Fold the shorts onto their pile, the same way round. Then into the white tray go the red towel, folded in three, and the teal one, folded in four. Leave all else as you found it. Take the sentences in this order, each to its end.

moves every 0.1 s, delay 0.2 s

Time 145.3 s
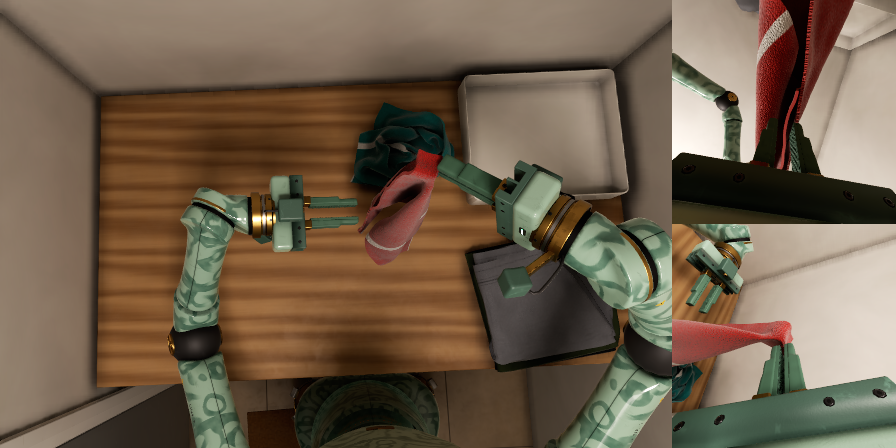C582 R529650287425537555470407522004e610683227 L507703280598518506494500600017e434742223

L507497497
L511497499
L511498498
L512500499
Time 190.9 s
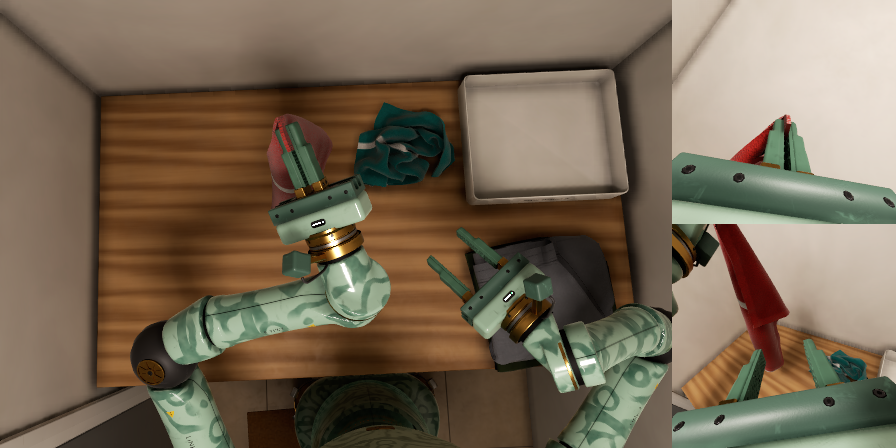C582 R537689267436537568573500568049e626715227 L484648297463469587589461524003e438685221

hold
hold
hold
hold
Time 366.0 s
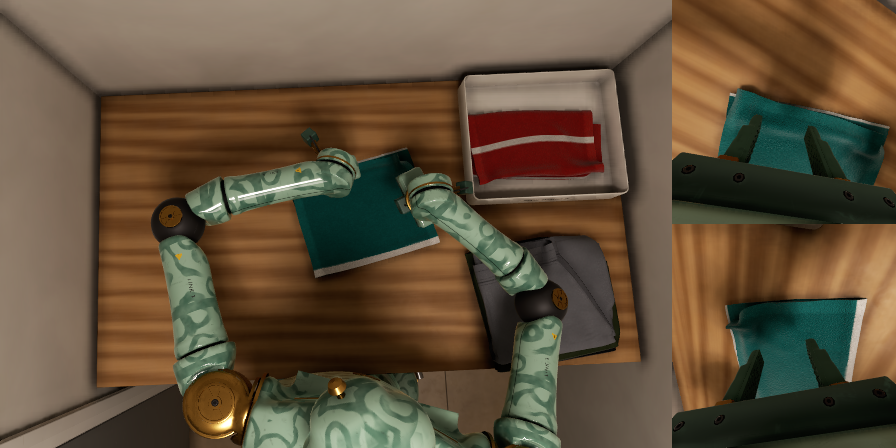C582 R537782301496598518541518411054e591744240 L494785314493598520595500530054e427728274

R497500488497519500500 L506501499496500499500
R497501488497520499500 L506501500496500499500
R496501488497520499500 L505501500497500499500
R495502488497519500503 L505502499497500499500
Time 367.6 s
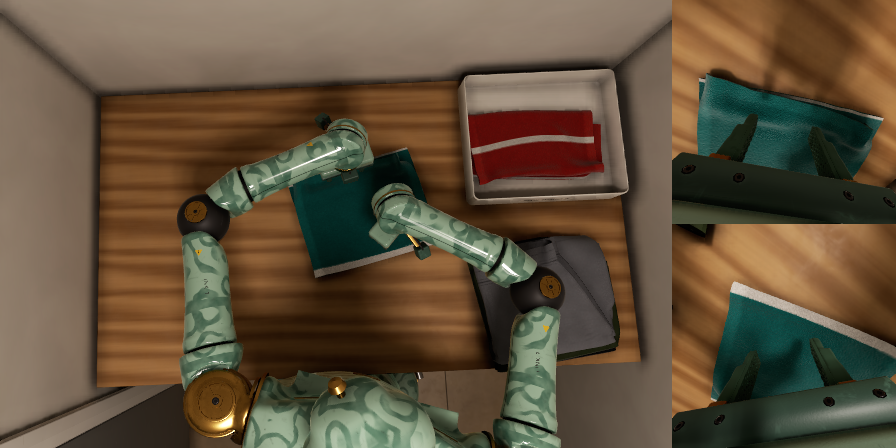C582 R529788284509599495434503425063e585733245 L503789316500600499595500530064e437731276

R489506489497519500500 L505503499497500498500
R489507489497520500500e487509500 L505504499497500498500
R489506490498518500500e487510500 L504504499497500499500
R490506491498515500500 L504504499498500499500
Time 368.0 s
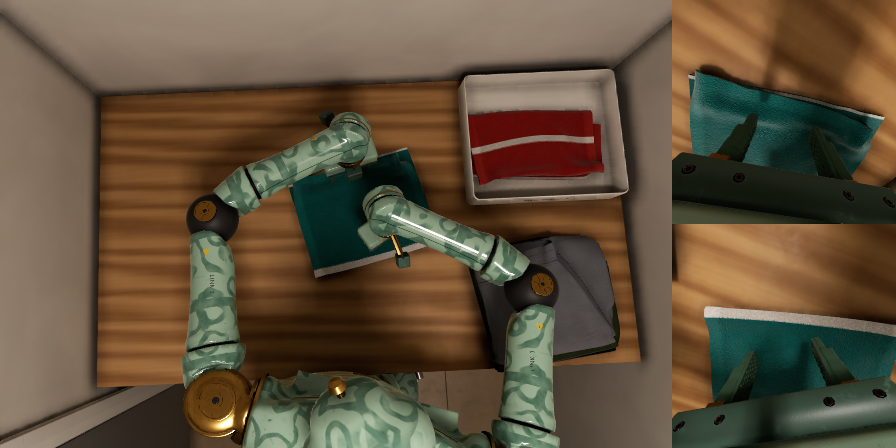C582 R524791280508599488414501449066e581732246 L506791317503600492595500530064e441732276

R493505493498512500500 L503503498499500499500
R495503494499509500500 L502501498499500499500
R497501496
hold
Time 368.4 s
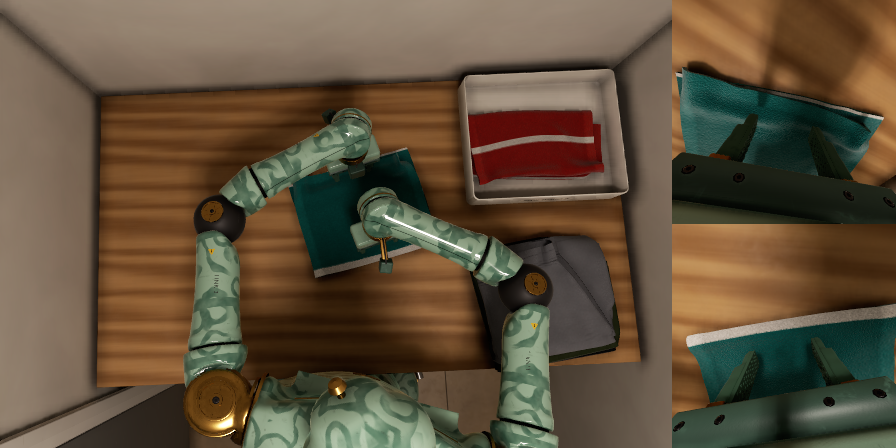C582 R520793277505598483405500468066e580733246 L507793317504599489595500530064e444733276

R500500498500500500500
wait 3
L500499498
hold
hold
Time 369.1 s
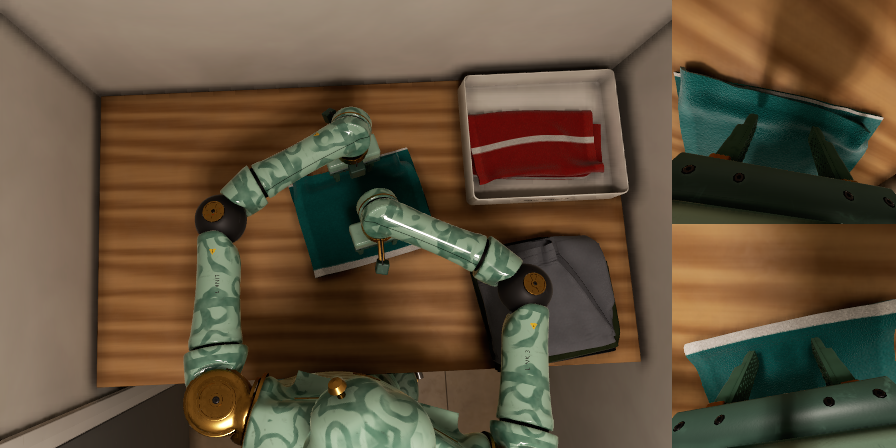C582 R520793277505598483405500470066e580733246 L507793317504599488595500530064e444733276

hold
R499504498 L500504497
R499509498 L500508496
R498514498 L499513496
R498517498 L499515496
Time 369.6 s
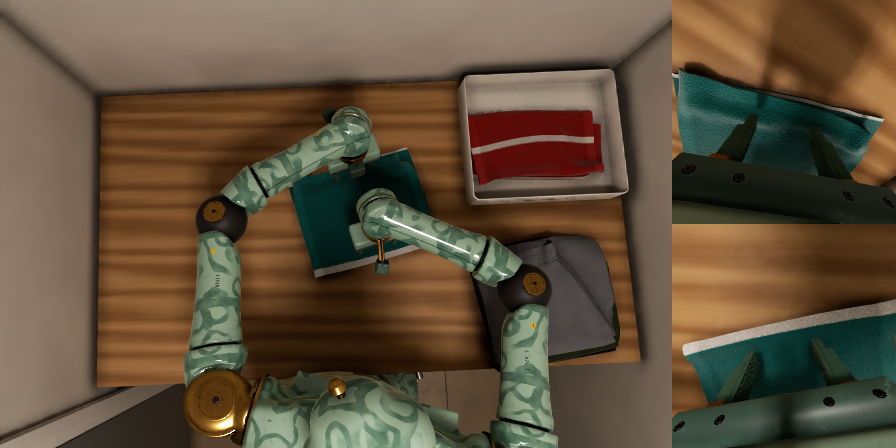C582 R520794277505598483405500470066e580733246 L507794317504599488595500530064e444734276

R499515498 L499514496
R500511499 L499510497
R499507498 L500506497
R499505498 L500504497
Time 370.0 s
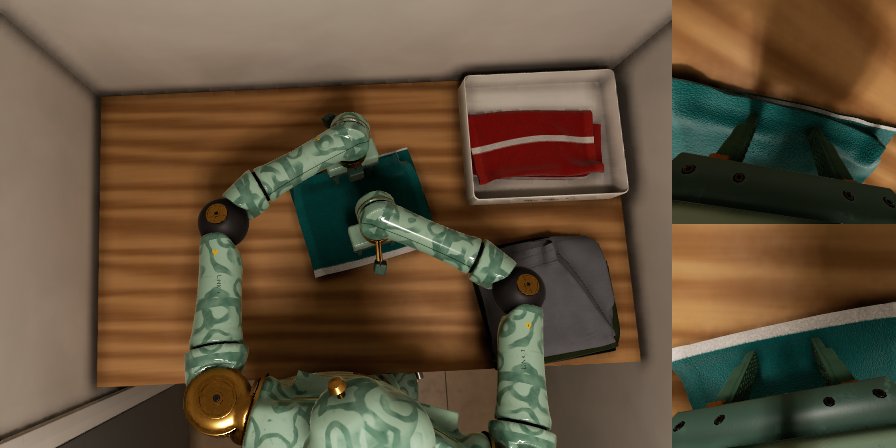C582 R520801277505598483405500470066e578738245 L507801317504599488595500530064e444738275

R499504498 L500503497
L500503497
L500503497500501500500
hold
hold
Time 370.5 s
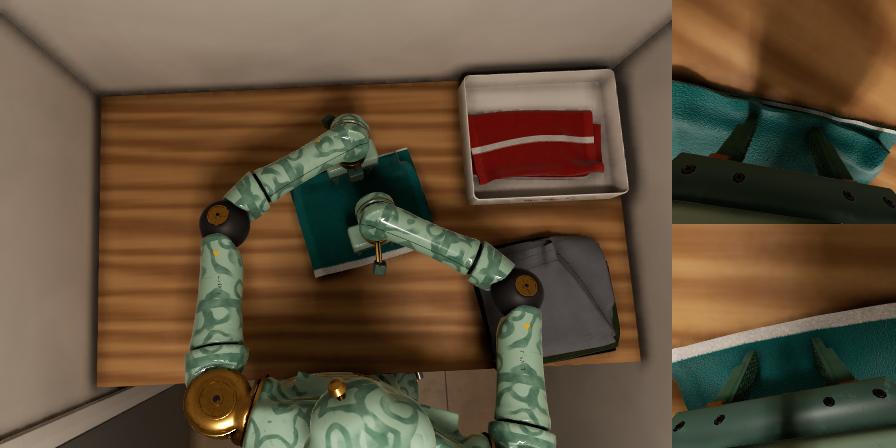C582 R520802277505599484405500470066e578739245 L507801317504599488595500530064e445738275

R499503498500500500492 L500502497500500500495
hold
hold
hold
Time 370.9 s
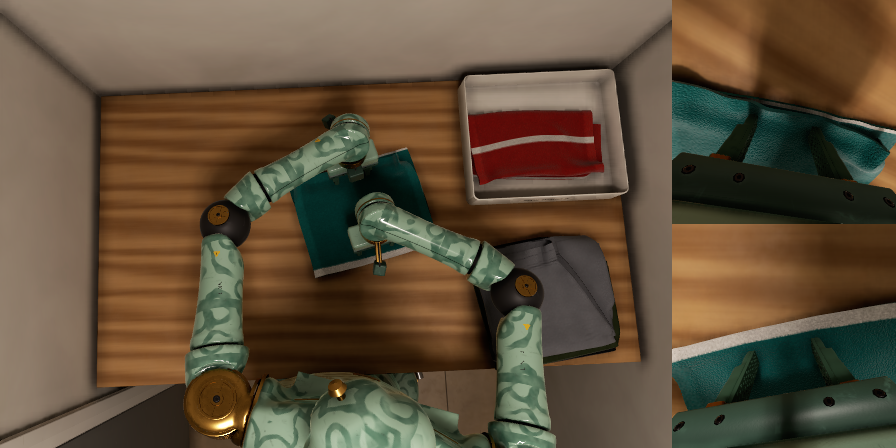C582 R520802277505599484405500470059e578739245 L507801317504599488595500530060e445738275

R500503499500500500494 L500501497501501500492
hold
R500503498500500500492 L500502497500501500494
hold
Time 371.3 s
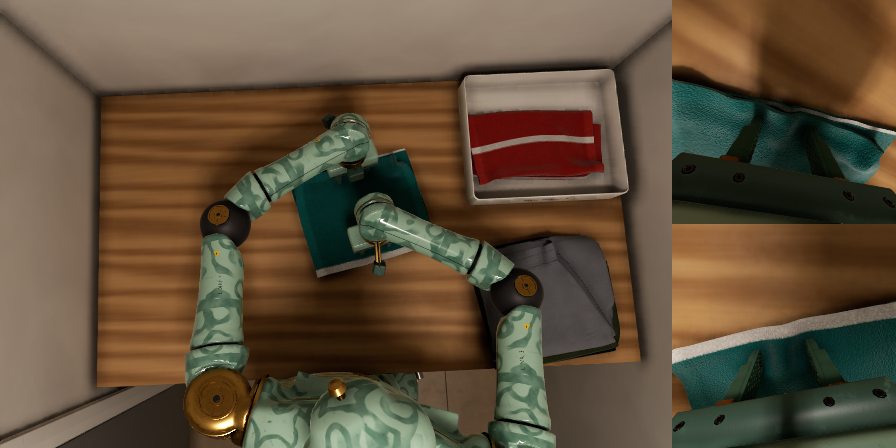C582 R519802277505599484405500470053e578739245 L507801317504599489595500530052e445738275

hold
R500503498499500500493 L500501497500501500492
hold
hold
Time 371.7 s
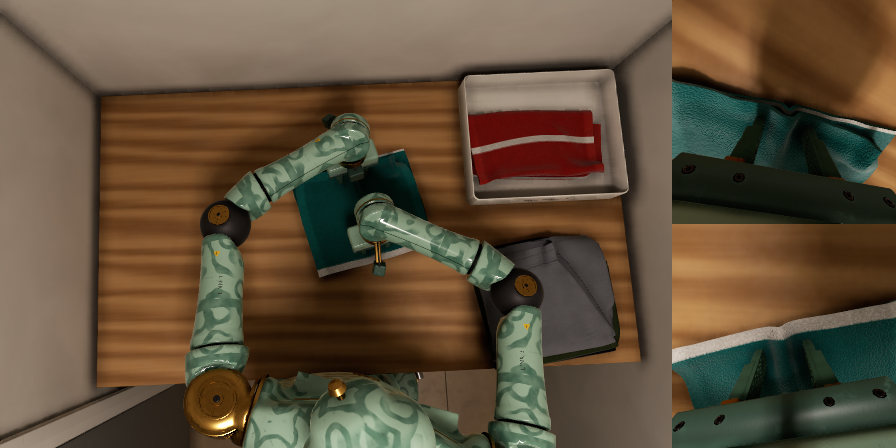C582 R519802277505599484405500470046e578739245 L507801317504599488595500530047e445738275

R500503499500500500493 L501502496501500500494
hold
hold
hold
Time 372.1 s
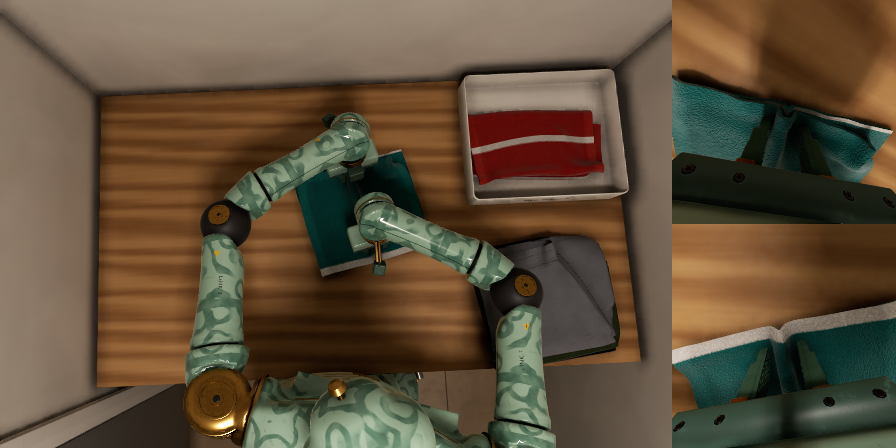C582 R519802277505598483405500470033e578739245 L507801317503599488595500530033e445738275

R500502498500501500493 L500501496500501499493
hold
hold
hold
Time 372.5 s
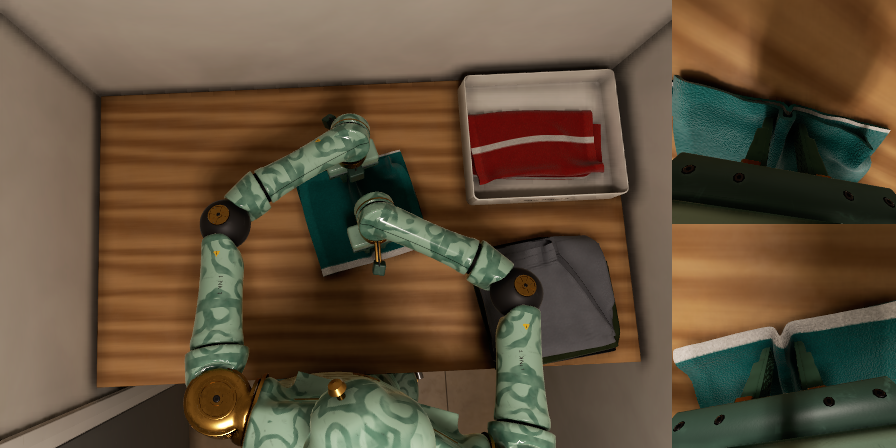C582 R519802277505598483405500470027e578739245 L507801317504599488595500530027e445738275

R500503499500500500492 L501501497500501500492
hold
hold
hold
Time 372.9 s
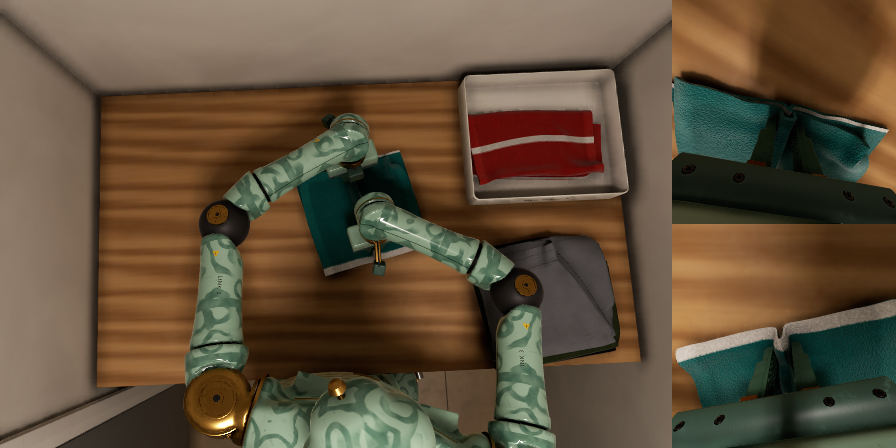C582 R519802277505598483404500470021e578739245 L507801317504599488595500530020e445738275

R500502498500500500493 L500501496500500500493
hold
hold
hold
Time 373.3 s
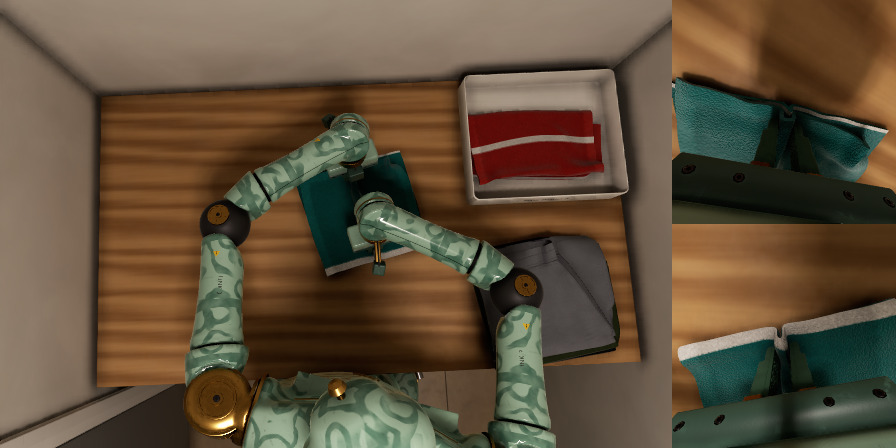C582 R519802277505598484405500470016e578739245 L507801317504599488595500530016e445738275

R500503498500500500492 L500501496500501500492
R500503498500500500492 L500501496500501500492
R500502498500500500495 L501501497501501500494
R500502498500500500495 L501501497501501500494
R501503498500500500495 L500501496500501500494
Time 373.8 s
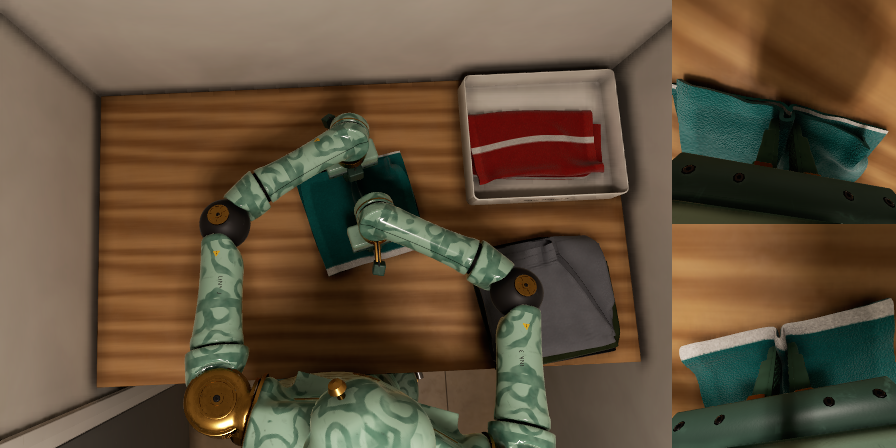C582 R519802277505599484405500470010e578739245 L507801317504599488595500530012e445738275

hold
hold
hold
hold
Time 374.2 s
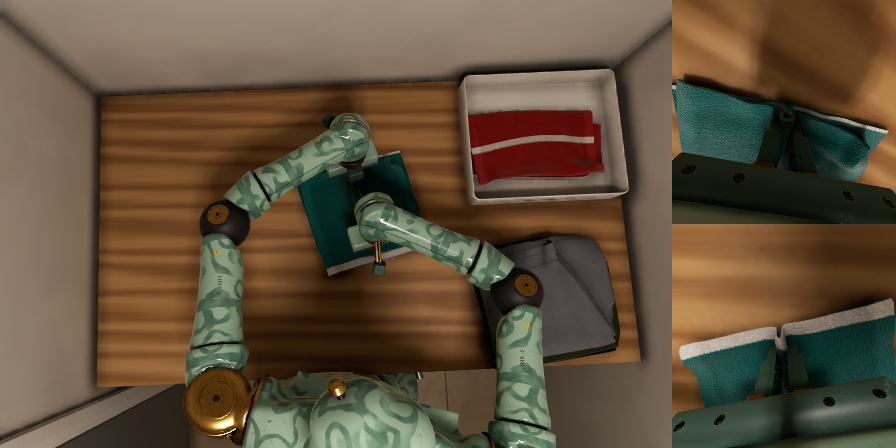C582 R519802277505599484405500470010e578739245 L507801317504599488595500530012e445738275

R500499498 L500498497
R500494498 L500493497
R500487498 L500486497
R500481498 L501480496
R500476498 L502476496
R500474498 L502474496501500500500
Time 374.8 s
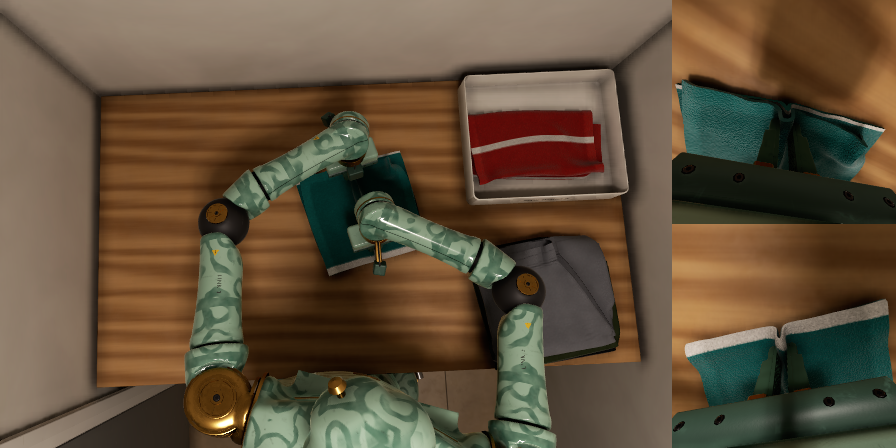C582 R520798277505599484405500470010e579735246 L506798318504599488595500530012e444736276

R500473499500499500500 L501473497501499499500
R500473499500498499500 L500473497500499499500
R500473499500497499500 L499472497500498498500
R500474499500496498500e491491502 L499473497501497498500
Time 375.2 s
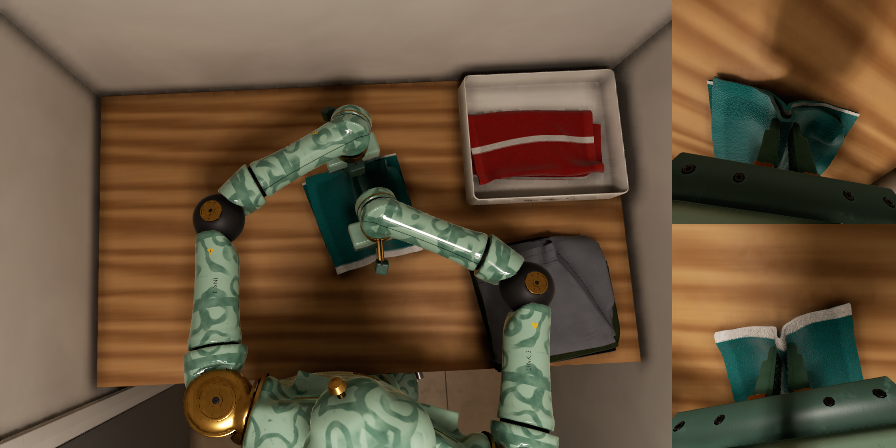C582 R520789277505599484405500470010e579729247 L507789318504599489595500531012e443732277

R502473500501496498500 L498472497501496498500
R502474501501496498500 L497473498501496499500
R503476501501496498500 L497475498501497498500
R502479500 L497478498500497498500
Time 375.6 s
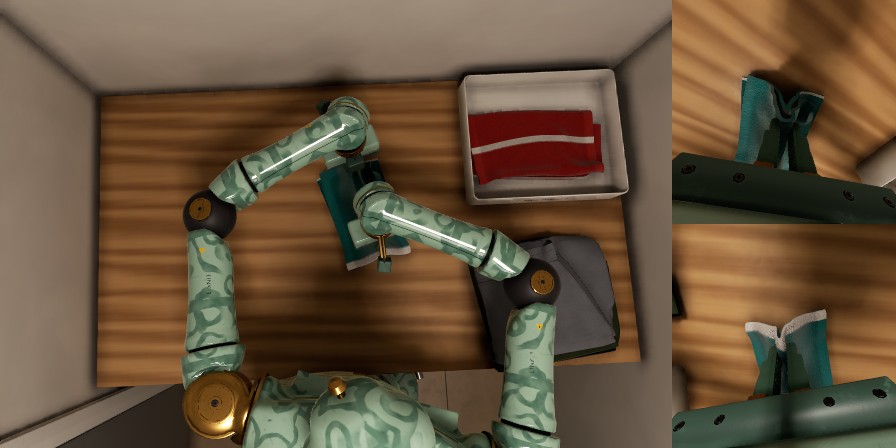C582 R520777277508598485406503465010e579721248 L506777317507599490594497535012e440726277

R502484500500498499500 L497484498500497499500
R501489500500498499500 L498488499
R500494499 L499494498
hold
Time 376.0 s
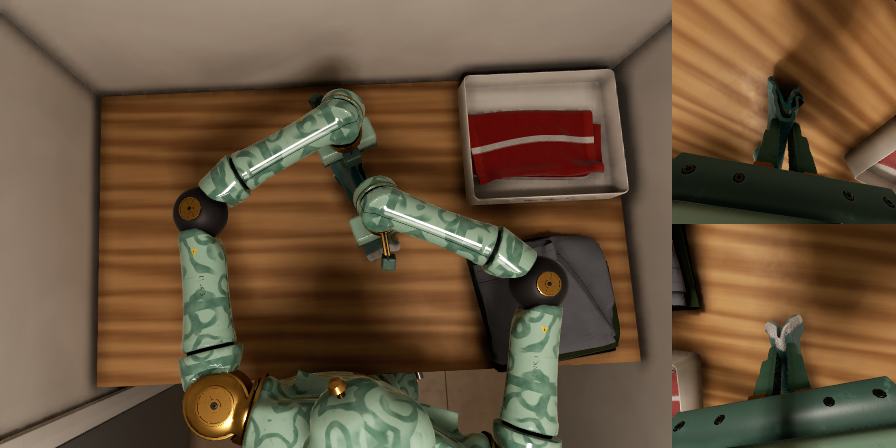C582 R521768278511598486408505462010e578714248 L505768318509599490592495539012e437721277

hold
hold
hold
hold
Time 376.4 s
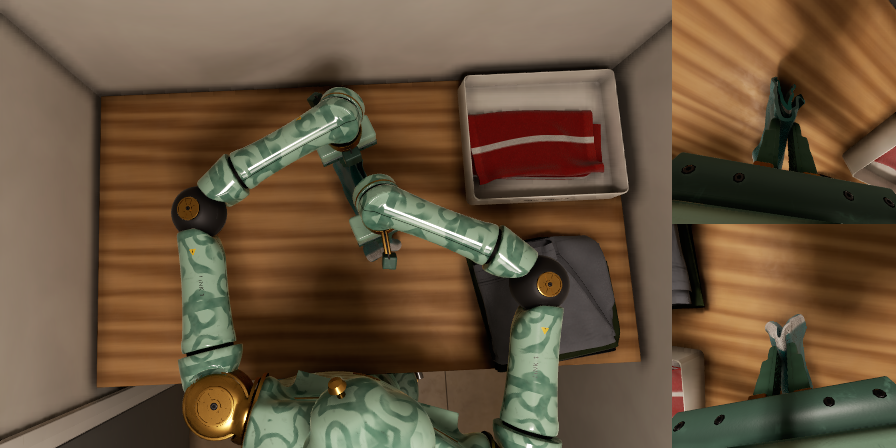C582 R522767279512598486408505461010e578712248 L505767318509599491592495539012e437720277

hold
hold
hold
hold
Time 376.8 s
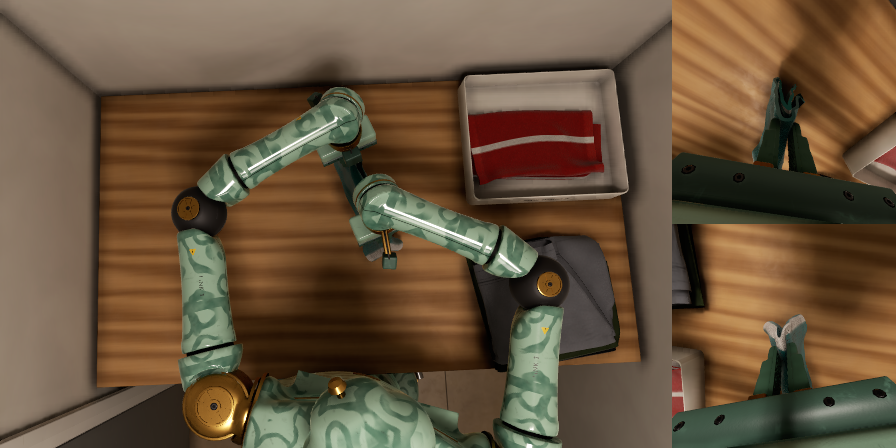C582 R522767279512598486408505461010e578712248 L505767318509599491592495539012e437720277

hold
hold
hold
hold
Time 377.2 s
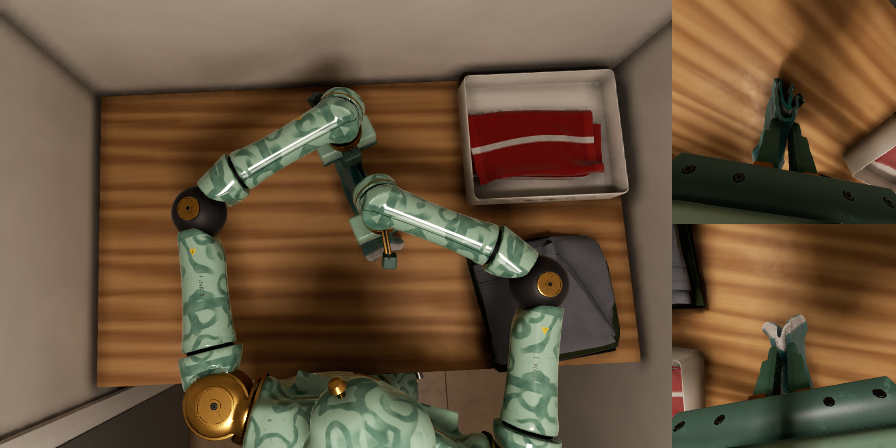C582 R522767279512598486408505461010e578713248 L505767318509599491592495539012e437720277

hold
hold
R501498500501497499500 L498498499501498499500
R503495502502495499500 L496495499501495498500e510500501
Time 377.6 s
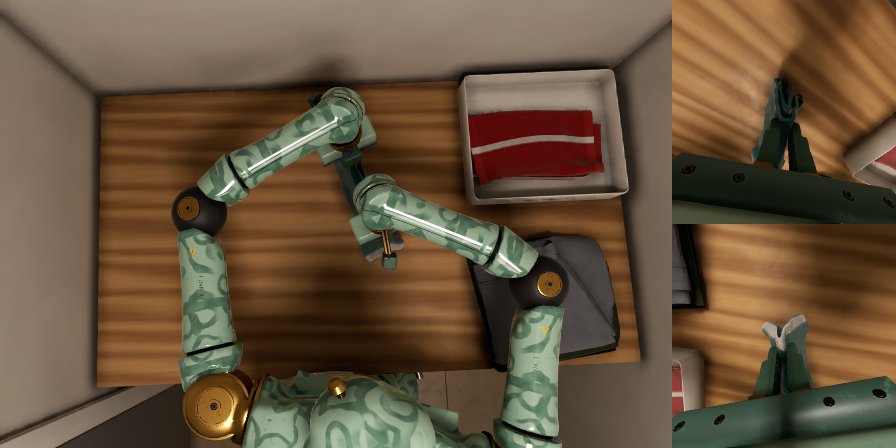C582 R522767279512598486408505461010e578713248 L505767318509599491592495539012e437720277

R505492504502492498500 L495492499502492497500
R507490506502490497500 L493489500503490497500
R508488509503487496500 L492488500503488496500
R508487511503486495500 L492486500503486495500
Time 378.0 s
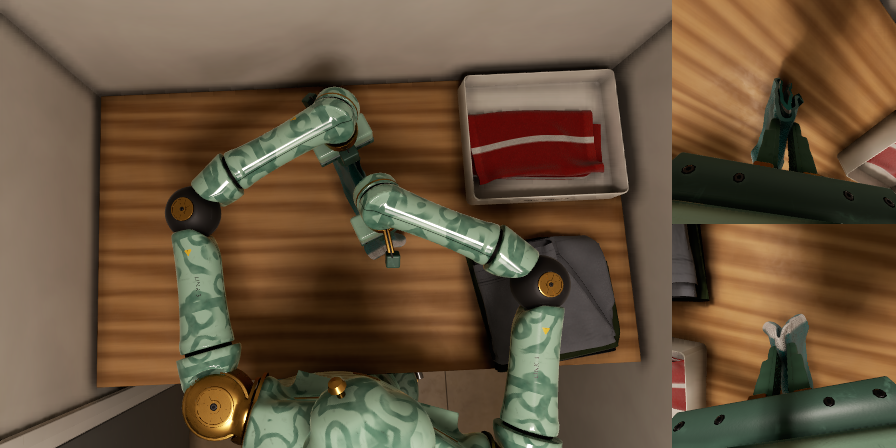C582 R523765281515598489412508453010e578710248 L503765318513599493588492547012e433718276

R508486511504486495500 L492486499503486495500
R508485512504485495500 L492485499503486496500
R508485512504485496500 L493485499503486496500
R507486512504485496500e493512502 L494486499503486496500
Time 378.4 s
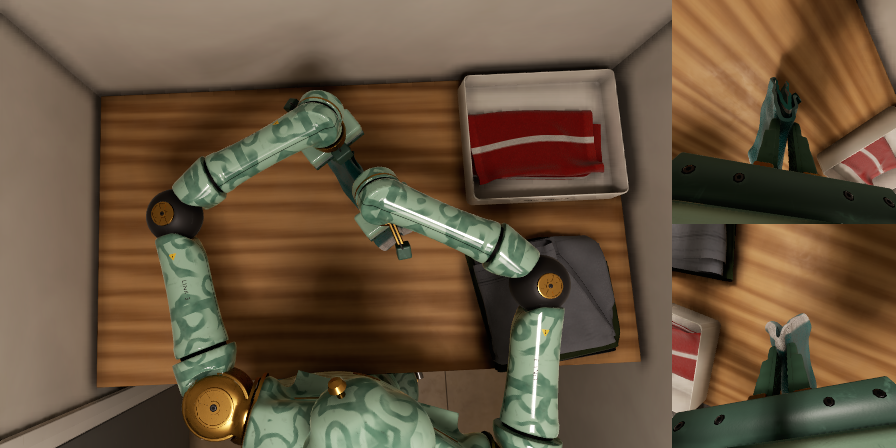C582 R527760285522597495421514440010e577708247 L500760319519598500578485561012e427716275

R507486513505486497500 L494486498504486496500
R507486514505486497500 L494486497504486497500
R507485514506486497500e496505501 L494486497504486497500
R506485513506485497500 L495486496504486497500
